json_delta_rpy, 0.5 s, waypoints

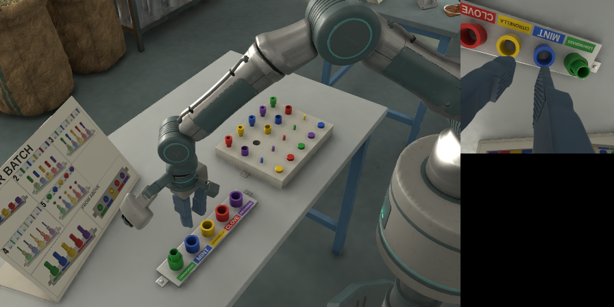R 596 302 103, 0 2 -100, 26 97 2, 28. Base. Camera 220 849 929, 31 -66 -68, -92 -40 -4

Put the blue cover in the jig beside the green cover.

{"arm": {"position": {"x": -22.8, "y": -204.8, "z": -2.4}, "rotation": {"roll": -0.7, "pitch": -0.2, "yaw": 0.1}}, "base": {"forward": 0.2, "left": 0.1, "turn_left": 0.0}}
